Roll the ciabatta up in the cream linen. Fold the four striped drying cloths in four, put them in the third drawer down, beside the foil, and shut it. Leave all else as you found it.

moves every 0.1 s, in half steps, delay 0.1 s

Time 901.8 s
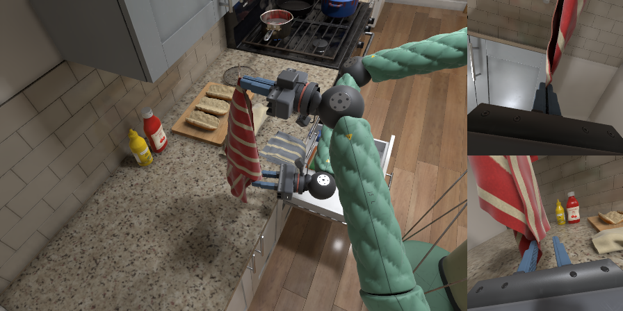C549 R495698397402500519519501598031e602673499 L492598392413500549451500413002e569654257

hold
hold
hold
R508498501500500500494
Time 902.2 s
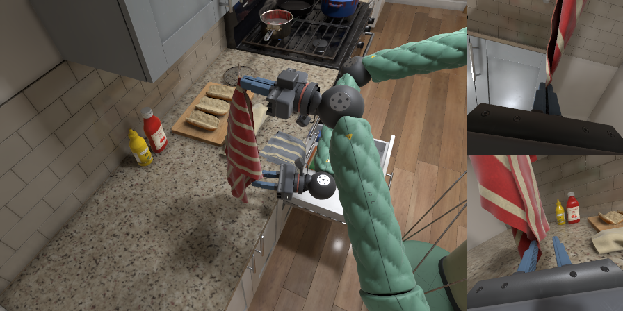C549 R495698397402500519519501598031e602673499 L492598392413500549451500413002e569654257

R512500502502498501500
R518500504502496501500
R523498505501496498500
R527498507501496498500
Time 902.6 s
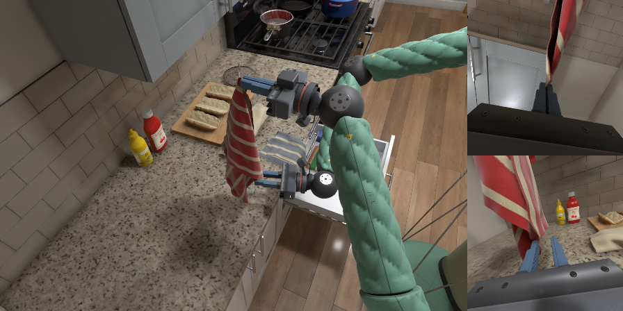C549 R499698398401500516516500599025e604673501 L492598392413500549451500413002e569654257

R527498507500494500500e507492517
R528496505500490500500
R528492503500488500500
R533492502500486500500
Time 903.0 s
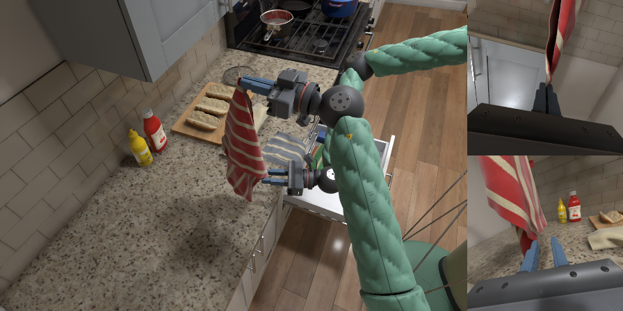C549 R504698399401501510510500599025e607671507 L492598392413500549451500413002e569654257

R532490500500486500500
R525488502501486503500
R517488499499486502500e505480523
R509484499500484500500
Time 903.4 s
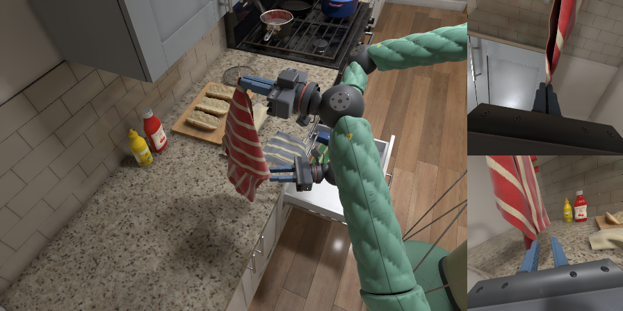C549 R509697399400500499499500600025e611668513 L492598392413500549451500413002e569654257

R503482497500484500500
R503480497500486500500
R504478495500486500500
R504480495500488500500
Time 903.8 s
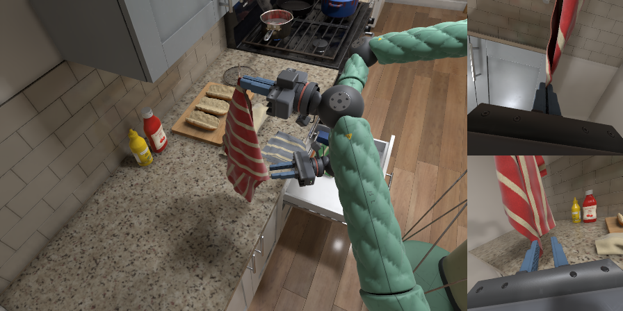C549 R509693399401500488488500599025e612663518 L492598392413500549451500413002e569654257

R503486499502492501500
R501490498
hold
hold
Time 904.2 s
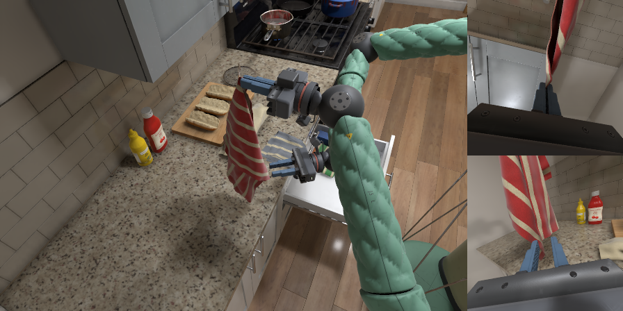C549 R509691399401500485485499599025e613661520 L492598393413500549451500413002e569654257

hold
hold
hold
hold
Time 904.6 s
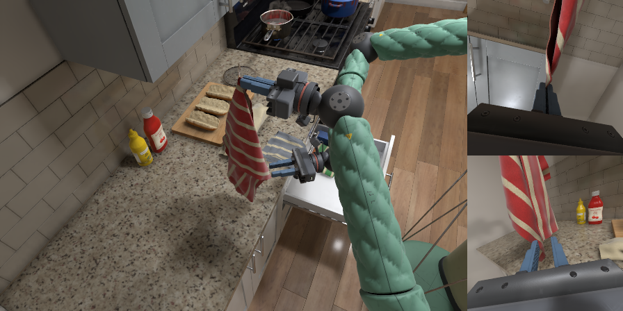C549 R509691399401500485485499599025e613661520 L492598392413500549451500413002e569654257

hold
hold
hold
hold
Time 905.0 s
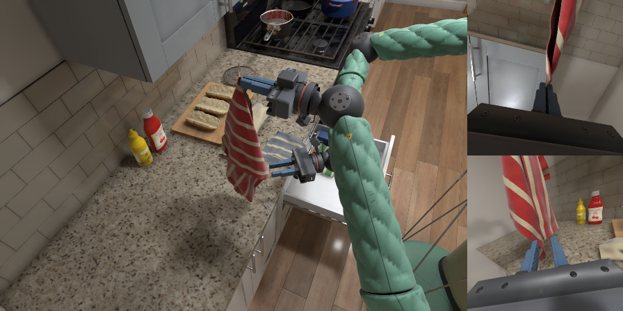C549 R509691399401500485485499599025e613661520 L492598392413500549451500413002e569654257

R503498497
hold
hold
R503496497
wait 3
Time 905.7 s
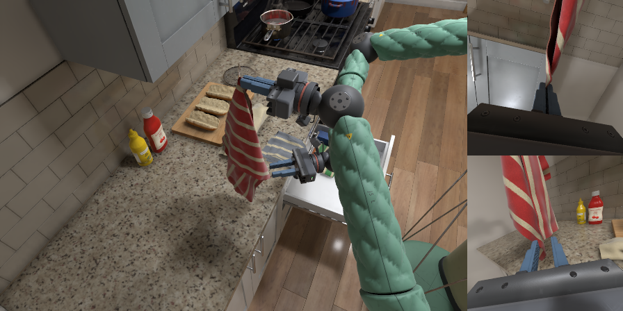C549 R509691399401500485485499599025e613662519 L492598392413500549451500413002e569654257

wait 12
R499498496
R494498494e485498489
R488500490e482500484
R485500489e483502482
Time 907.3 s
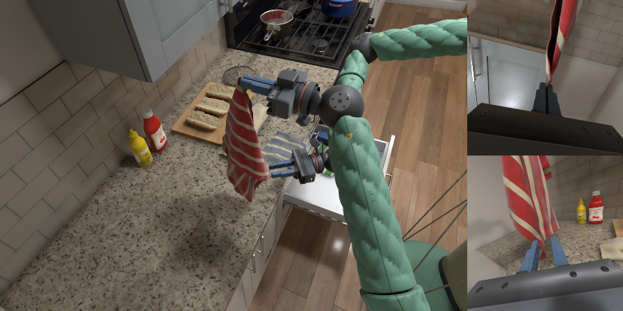C549 R508691398401500485485499599025e611661518 L492598393413500549451500413002e569654257

R482498490e483502482
R482496492
R482496492
R482498492
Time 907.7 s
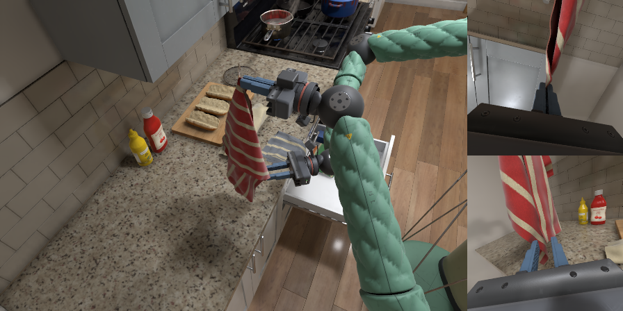C549 R504692396401500485485499599025e608661516 L492598392413500549451500413002e569654257

R481498494
R480498496
R484496497
R490496497e487496489
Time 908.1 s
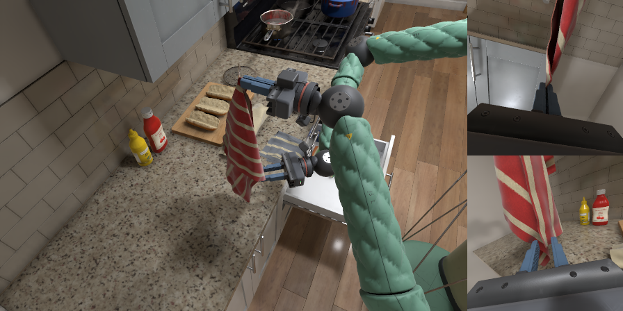C549 R499692395401500485485499599025e607662514 L492598392413500549451500413002e569654257

hold
hold
hold
hold
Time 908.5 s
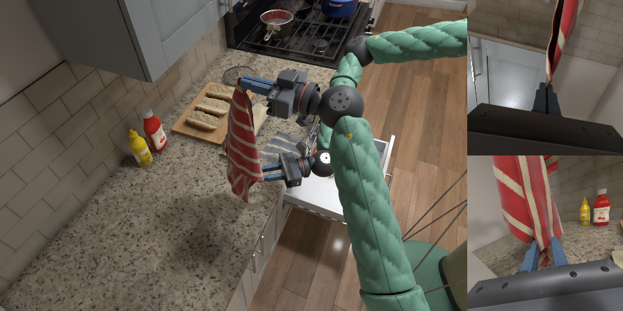C549 R498692395401500485485499599025e606661514 L492598392413500549451500413002e569654257

hold
hold
hold
hold
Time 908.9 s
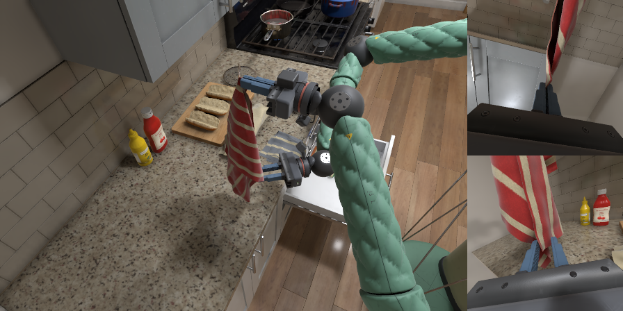C549 R498692395401500485485499599025e606661514 L492598392413500549451500413002e569654257

hold
hold
hold
hold
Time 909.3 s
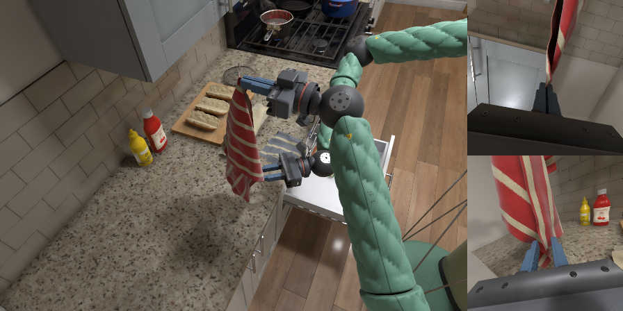C549 R498692395401500485485499599025e606661514 L492598392413500549451500413002e569654257

hold
hold
R501496498
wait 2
R503498499
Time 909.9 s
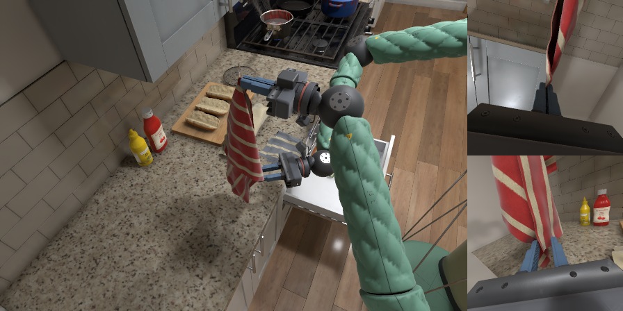C549 R498692395401500485485499599025e606661514 L492598392413500549451500413002e569654257

hold
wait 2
R503496499500500500476
hold
hold
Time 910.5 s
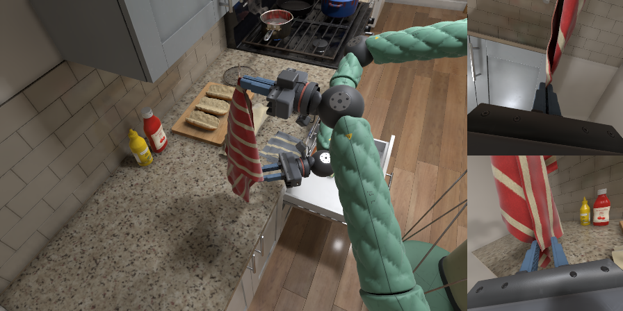C549 R498692395401500485485499599010e606661514 L492598392413500549451500413002e569654257

hold
hold
hold
hold
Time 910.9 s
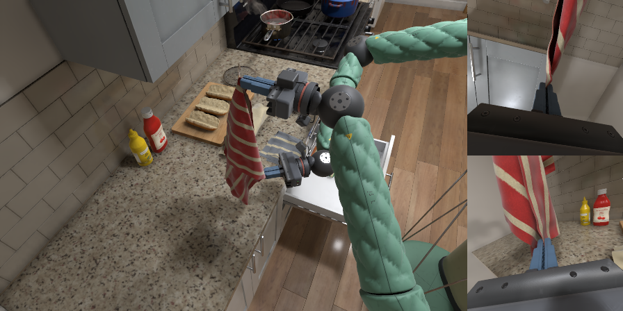C549 R498692395401500485485499599002e606661514 L492598392413500549451500413002e569654257

hold
hold
hold
hold
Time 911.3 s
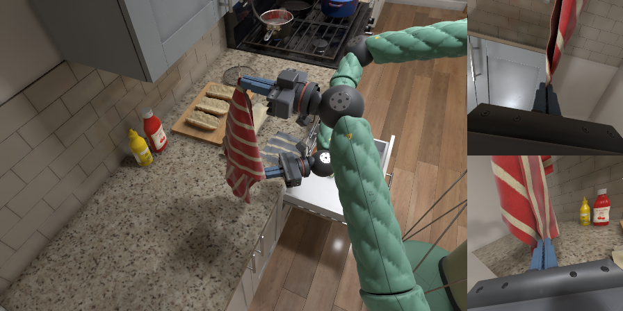C549 R498692395401500485485499599002e606661514 L492598392413500549451500413002e569654257

hold
hold
hold
hold
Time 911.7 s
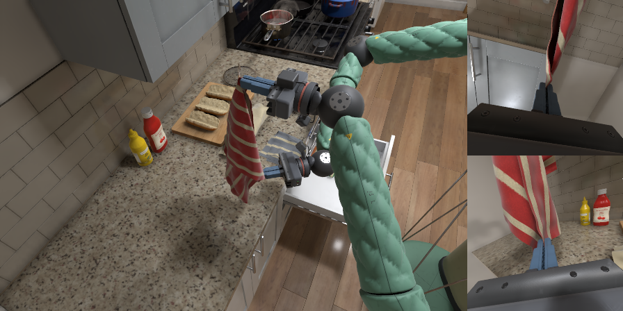C549 R498692395401500485485499599002e606661514 L492598392413500549451500413002e569654257

hold
hold
hold
hold
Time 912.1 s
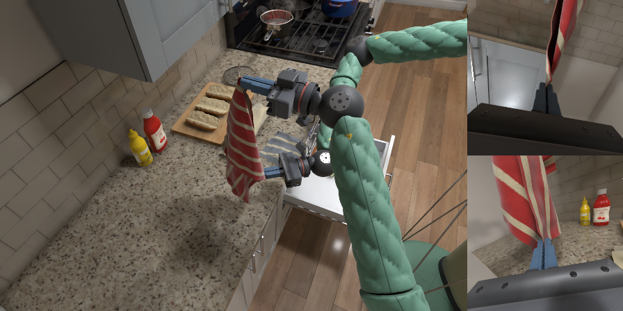C549 R498692395401500485485499599002e606661514 L492598392413500549451500413002e569654257

hold
hold
hold
hold
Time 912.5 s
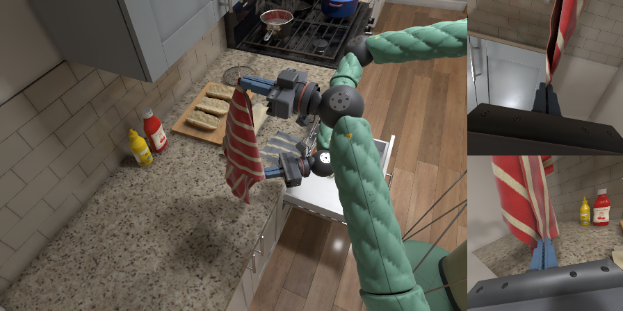C549 R498692395401500485485499599002e606661514 L492598392413500549451500413002e569654257

hold
hold
hold
hold
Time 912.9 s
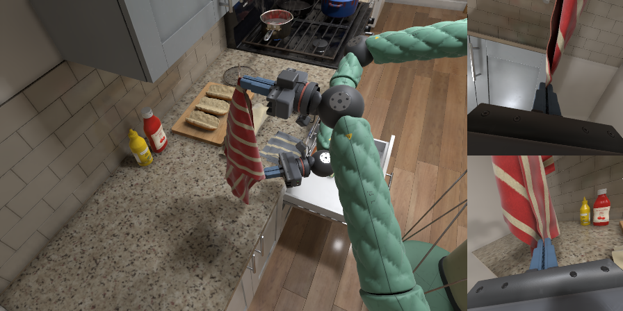C549 R498692395401500485485499599002e606661514 L492598392413500549451500413002e569654257

hold
hold
hold
hold
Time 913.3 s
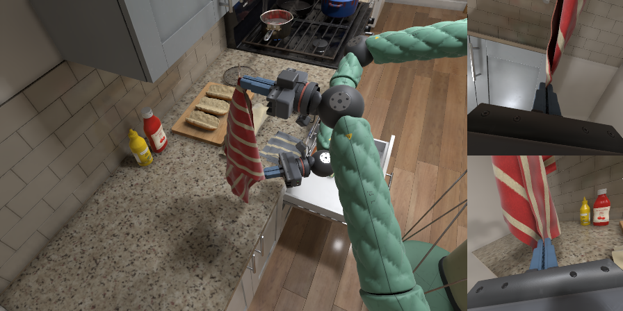C549 R498692395401500485485499599002e606661514 L492598392413500549451500413002e569654257

hold
R506486502503500497500 L501496492503496497500
R509470505508498494500 L499496483505494491500
R516452509514496490500e489452520 L496496473509492484500
R521442513518496485500e487434527 L495496465514488477500
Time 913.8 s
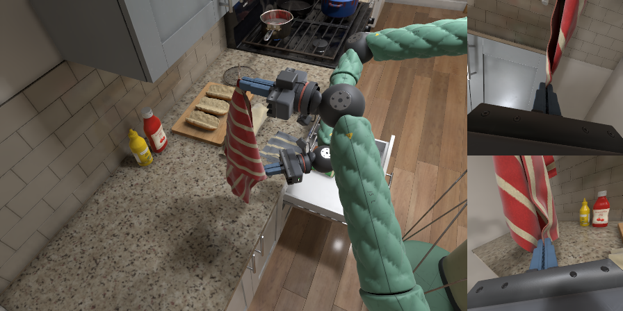C549 R500686397402506483483494598002e606655517 L491598389411504545455507411002e569654257

R521434513520496483500e487426527 L494498460517486474500
R520434515522496484500e488424525 L491500457517484474500
R523434514523494482500e488420524 L490500453517484474500
R524436512523494480500e489418522 L491502451517484472500
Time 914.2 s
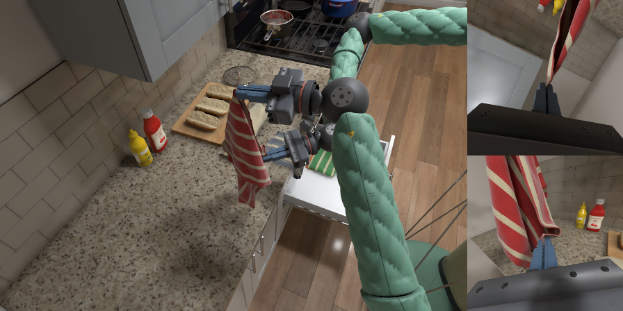C549 R504673400404521482478482596002e604638525 L489598381409517537468526409002e569655258

R522436509523494482500e489422515 L492504447517486472500
R524436510524494483500e488420511 L492506445517486472500
R525440508523496482500e489424509 L492508445517484474500
R524438510523496482500e490424505 L492508445517484474500
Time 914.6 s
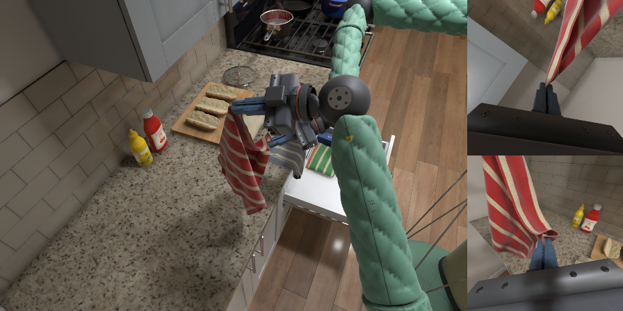C549 R509660403408536483471469591002e603621529 L486600370410532530485543411002e570656257

R525444508523494482500e491424503 L492510445517486474500
R525448506523494482500 L494512446517486472500
R524452504523496482500 L496514446515484471500
R522454503523496482500 L496514448515484471500
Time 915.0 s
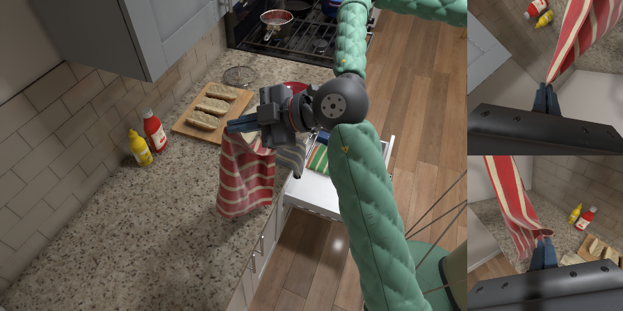C549 R514649405415551487463459583002e603605530 L484603358415547526505555416002e571657255

R523460501523494482500 L498520449517484472500
R523460501523494482500 L499526449517486474500e511522504
R523462501523496480500 L499530449517486474500
R523464501523496482500 L501534450517484472500
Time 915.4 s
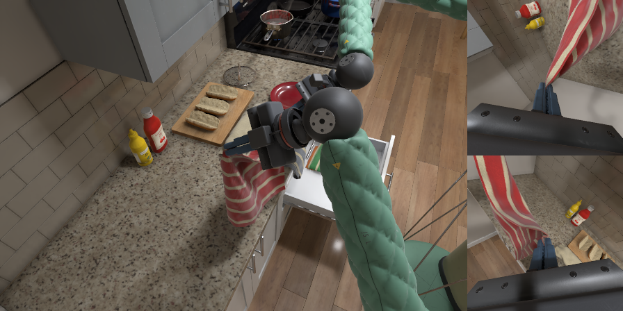C549 R519640406424565494452451573002e601592528 L483610346425562524528562427002e574660255

R521468498523494482500e483448476 L501538450517484472500
R521470498524494483500 L501538452517486472500
R520472496523496482500 L502536454517486474500
R518476495523496482500 L502532454517486474500
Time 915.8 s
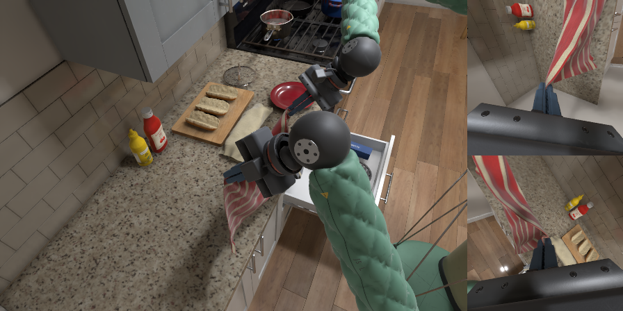C549 R523635406433574502444447563002e598581524 L483618337435572525546563438002e577664253

R518478495523494482500 L503534459517486474500
R518480495523494482500 L503534459515484471500
R517482493522496484500 L504530461515486473500
R517486493519496485500 L505530466514486475500e509506492
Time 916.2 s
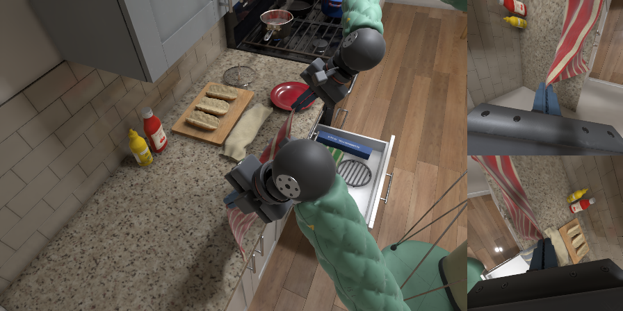C549 R526631405443581513434445552002e594573517 L483626328448581528565558451002e579668252

R513488494514496488500 L505524472512490481500e507496483
R508492496511498491500 L504514480508494488500e505492483
R507494498 L503506490504496493500e500494494
hold
